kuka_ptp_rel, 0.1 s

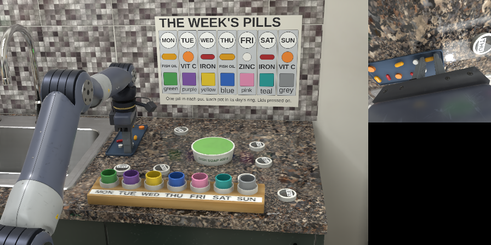R joints 1 56 40 0 83 -100, 678 -14 874, 0 0 -100, -99 -15 0, 23. Torso joints 383. Base. Camera -657 -502 1535, 90 21 -39, 21 -98 -4

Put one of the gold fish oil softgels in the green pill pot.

PTP_REL {A1 0.00, A2 -0.09, A3 -0.19, A4 0.00, A5 0.28, A6 0.00}
GRIP(0.0)
